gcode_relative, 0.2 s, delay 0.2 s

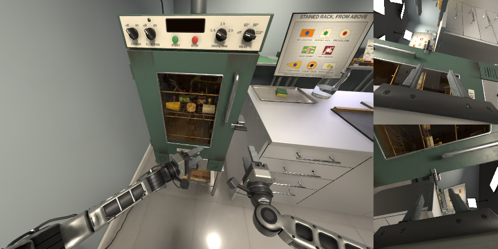R 421 -241 53, 99 -15 0, 0 1 100, 60. L 462 -56 3, 57 -82 0, 0 0 -100, 60. Base. Head 0 40. Camera 125 0 455, 77 0 -64, 0 -100 0

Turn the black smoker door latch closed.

M2
